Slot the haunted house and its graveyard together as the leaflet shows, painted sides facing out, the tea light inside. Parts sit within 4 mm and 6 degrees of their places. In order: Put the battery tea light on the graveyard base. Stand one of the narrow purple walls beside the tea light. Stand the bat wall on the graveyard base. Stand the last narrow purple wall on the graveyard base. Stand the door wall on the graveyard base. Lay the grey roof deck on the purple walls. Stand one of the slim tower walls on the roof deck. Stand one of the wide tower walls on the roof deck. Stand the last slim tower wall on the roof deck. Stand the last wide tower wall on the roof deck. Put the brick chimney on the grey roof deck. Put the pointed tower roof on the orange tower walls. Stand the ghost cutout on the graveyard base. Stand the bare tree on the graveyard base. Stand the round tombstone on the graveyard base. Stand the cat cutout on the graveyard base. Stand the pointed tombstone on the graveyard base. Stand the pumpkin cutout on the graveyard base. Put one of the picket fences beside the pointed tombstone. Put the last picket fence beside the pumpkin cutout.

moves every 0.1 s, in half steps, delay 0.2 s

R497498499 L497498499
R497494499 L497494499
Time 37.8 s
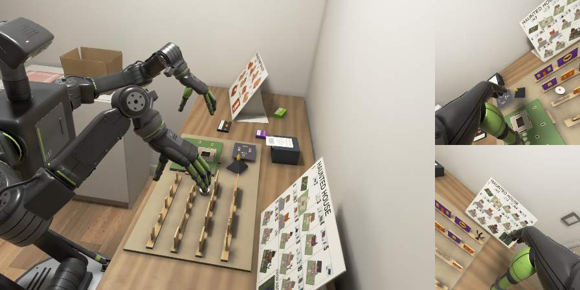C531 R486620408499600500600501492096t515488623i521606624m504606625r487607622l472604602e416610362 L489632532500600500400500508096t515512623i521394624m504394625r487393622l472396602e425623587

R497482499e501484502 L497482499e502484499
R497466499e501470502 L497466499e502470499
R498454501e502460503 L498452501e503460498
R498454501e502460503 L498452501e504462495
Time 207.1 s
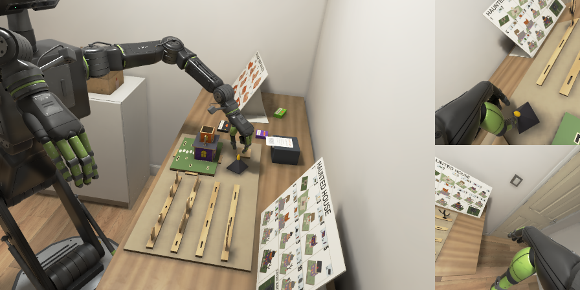C531 R436592378500600500583501444096t515488623i521606624m504606625r487607622l472604602e352582373 L533671531500600500419500558014t515474624i515432626m506456574r490460566l478461559e458595590

hold
L497508499
L499518498
L497526499
L498530501
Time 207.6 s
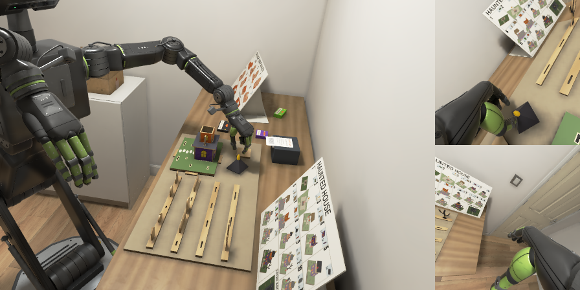C531 R436591378500600500583501444096t515488623i521606624m504606625r487607622l472604602e352582373 L533673531500600500419500558014t515474624i515432626m506456574r490460566l478461559e459596589

L498528501500500500500
L497520499
hold
hold
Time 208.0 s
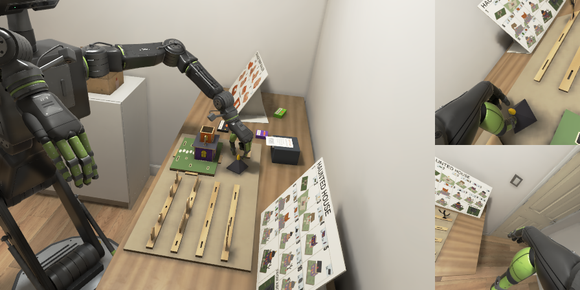C531 R436592378500600500583501444096t515488623i521606624m504606625r487607622l472604602e352582373 L533679531499600500419500558014t515474624i515432626m506456574r490460566l478461559e460597587

L497496499
hold
Lt500495500i500506500
hold
Lt500495500i500506500
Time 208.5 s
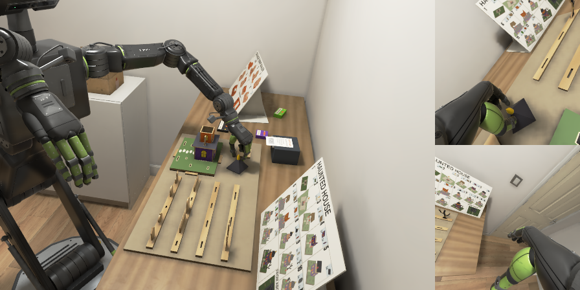C531 R436592378500600500583501444096t515488623i521606624m504606625r487607622l472604602e352582373 L533680531499600500419500558014t515474624i515432626m506456574r490460566l478461559e460597587

Lt500496500i501506500
Lt500496500i501506500
Lt500496500i501506500
Lt500496500i500502500
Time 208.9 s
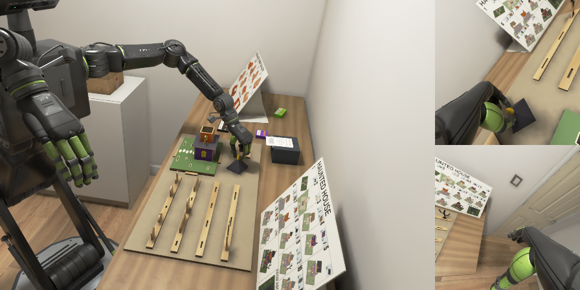C531 R436592378500600500583501444096t515488623i521606624m504606625r487607622l472604602e352582373 L533680531499600500419500558004t515468624i516440626m506456574r490460566l478461559e460597587

Lt500497499i500505498
Lt501495498i501507497m500500497r500499498l501499498
Lt500495498r500500497
L497494499t500492498i501508498m500500497l501500497
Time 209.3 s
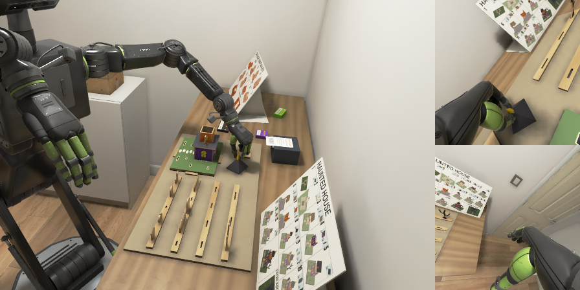C531 R436592378500600500583501444096t515488623i521606624m504606625r487607622l472604602e352582373 L533680531499600500419500558002t515467625i516442626m506456574r490460566l478461559e460597587

L497480499m500500497r500500497l500500498e501488502
L497462499500498500500m500500497r500500497l500500498
L496442500500492500500
L492426502500486500500t501493498m500500497r500499498l500499498
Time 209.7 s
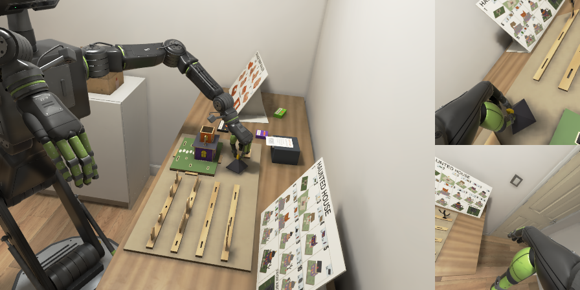C531 R436591378499600500583501444096t515488623i521606624m504606625r487607622l472604602e352581373 L533678531500600500419500558002t515466624i516443626m506456570r490460562l479460556e459595588

L489408504500482500500
L484402507500482500500
L474402515500480500500
L463408524501480502500
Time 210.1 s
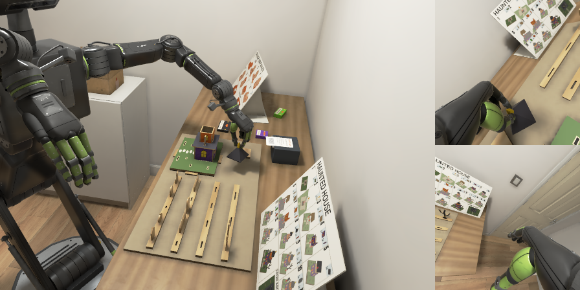C531 R436592378500600500583501444096t515488623i521606624m504606625r487607622l472604602e352582373 L531661532500600500413500549002t515467624i516443626m506456567r491459560l479459554e454593594

L448426533501480502500
L432444543500480500500
L423468550500482500500
L421486554501482502500
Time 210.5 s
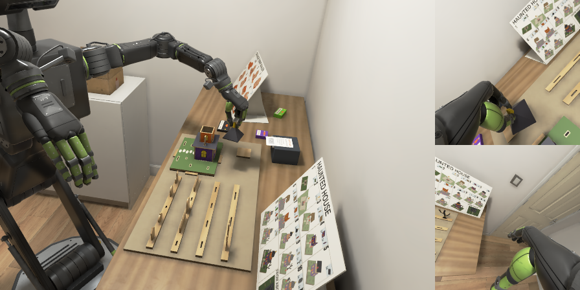C531 R436592378499600501583501444096t515488623i521606624m504606625r487607622l472604602e352582373 L523644538500600499406500535002t515467624i516443626m506456567r491459560l479459554e444595604

L425500549501484502500e436540533
L434508542501486502500
L449514532501488502500
L461518525501490502500
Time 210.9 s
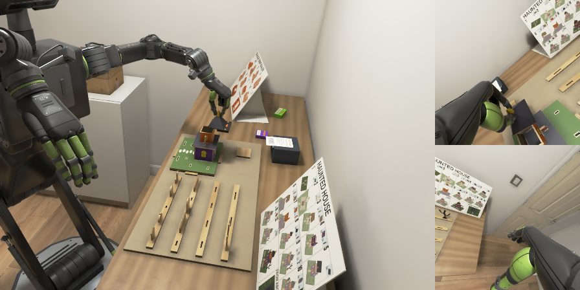C531 R436591379500600500583501444096t515488623i521606624m504606625r487607622l472604602e352582373 L505642550501600499402501521002t515467624i516443626m506456567r491459560l479459554e429603612

L476520514
L487520505
hold
hold
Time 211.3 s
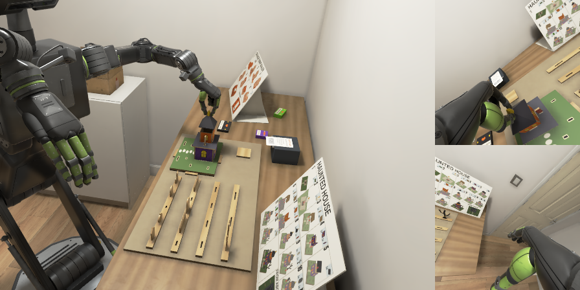C531 R436592378500600500583501444096t515488623i521606624m504606625r487607622l472604602e353582373 L500646554500600500401500516002t515467624i516443626m506456567r491459560l479459554e423606614

hold
L499500498499496498500
L500502500496494498500
L499504498
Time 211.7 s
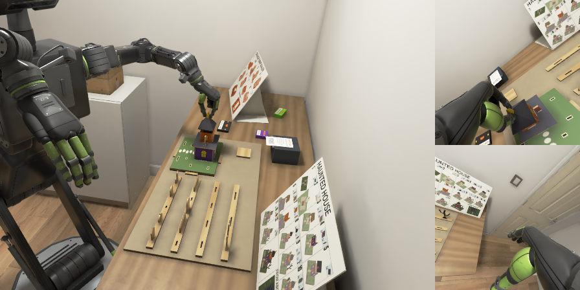C531 R436592378499600500583501444096t515488623i521606624m504606625r487607622l472604602e353582373 L500647554500600500401500516002t515467624i516443626m506456567r491459560l479459554e423606614

L497504499
L497502499
L497502499
L497504499
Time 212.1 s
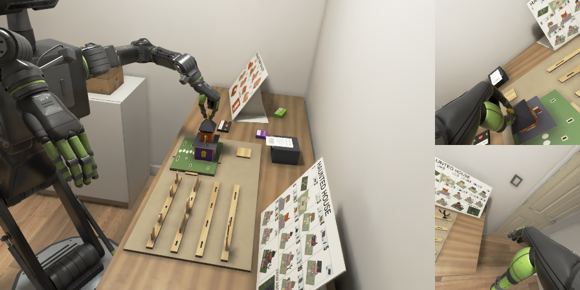C531 R436592378500600500583501444096t515488623i521606624m504606625r487607622l472604602e352582373 L501648554501600498401501514002t515467624i516443626m506456567r491459560l479459554e423606614

L497504499
hold
hold
hold
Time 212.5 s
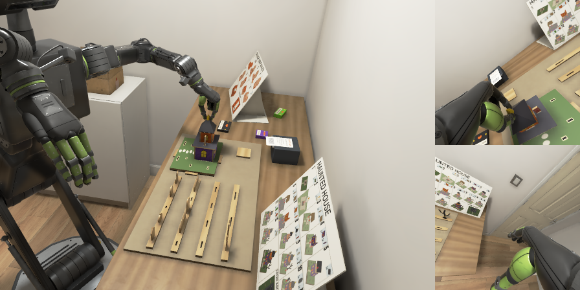C531 R436592378500600500583501444096t515488623i521606624m504606625r487607622l472604602e352582373 L501650554501600498401501514002t515467624i516443626m506456567r491459560l479459554e423606614

L497500499
L497502499
L497502499
L497500499
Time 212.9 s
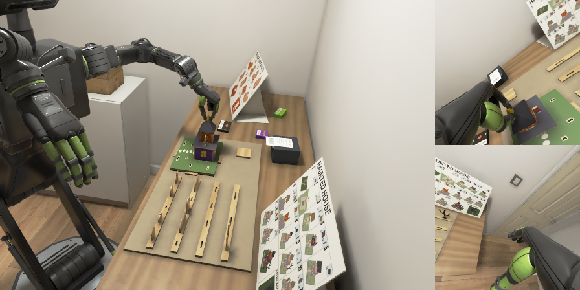C531 R436592378500600500583501444096t515488623i521606624m504606625r487607622l472604602e352582373 L501650554501600498401501514002t515467624i516443626m506456567r491459560l479459554e423605614

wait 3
Lt501496499i501503499
Lt500501500i500501500
Lt500502500i500498500
Lt500504500i499496500
Lt500509500i499488499m500500502r500500502l500500501
Lm500499503r500500503
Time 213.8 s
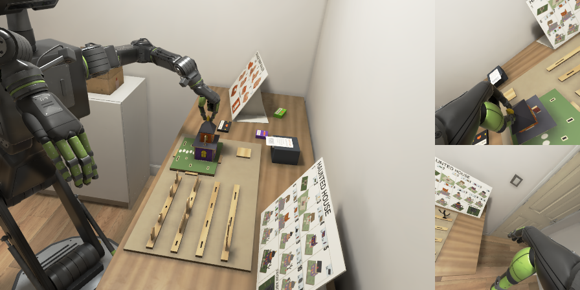C531 R436592378500600500583501444096t515488623i521606624m504606625r487607622l472604602e352582373 L501650554501600498401501514004t515469625i516442626m506456567r491459560l479459554e423605614

Lt500504500i499493500m500499504r499500503l500500502
Lm500499503r499500503
Lt500498500i500501500l500500502
Lm500500502r500500502
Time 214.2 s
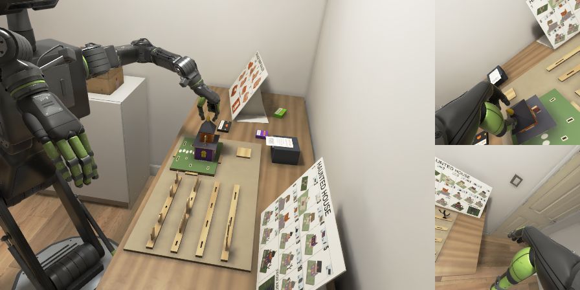C531 R436592378500600500583501444096t515488623i521606624m504606625r487607622l472604602e352582373 L501651554501600498401501514017t515476625i515431626m507455570r490459563l478459556e423605614

Lr500500502l500500502
hold
Lm500500501
L497488499t500496499i500504499m500501502r500501501l501502502
L497472499t501483496i502516496m500501500r500500499l501501500
L495462484t500495500i500504500m500501502r500500501l501501501
